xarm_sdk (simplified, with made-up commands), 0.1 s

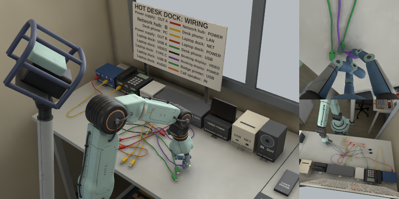R 398 -62 35, 2 -3 -100, 64 -77 4, 21, tips 0 29 102, 13 7 150, -10 6 149. Base. Camera -501 -759 1179, 59 56 -58, 65 -76 -7
arm.set_servo_cartesian([398.3, -62.4, 34.7, 177.8, 0.1, 39.8])
arm.set_gripper_position(123)
arm.move_thumb(0.0, 28.5, 102.2)
arm.move_index(13.0, 6.8, 149.9)
arm.move_middle(-9.8, 6.4, 148.9)
base.move(0.0, 0.0, 0.0)

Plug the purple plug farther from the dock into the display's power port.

arm.set_servo_cartesian([421.2, -64.4, 39.7, 177.5, -0.3, 40.8])
arm.set_gripper_position(140)
arm.move_thumb(0.0, 28.4, 101.7)
arm.move_index(-13.4, 4.6, 136.7)
arm.move_middle(16.4, 3.6, 134.2)
base.move(0.0, 0.1, 0.0)
